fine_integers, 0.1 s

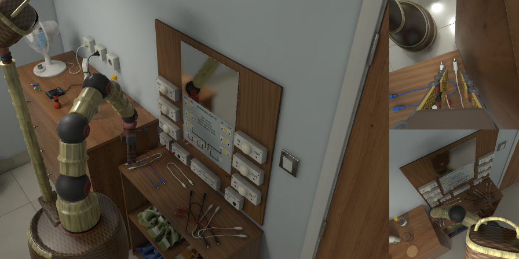R 466 358 50, -6 3 -100, 28 96 1, 30. Base. Camera -300 -1181 1513, 49 63 -60, 79 -62 0
46586,35826,5043,-4277,-30446,-249,3041,0,0,0

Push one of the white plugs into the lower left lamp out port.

46503,36177,3758,-3737,-30598,-747,2241,-7,1,1
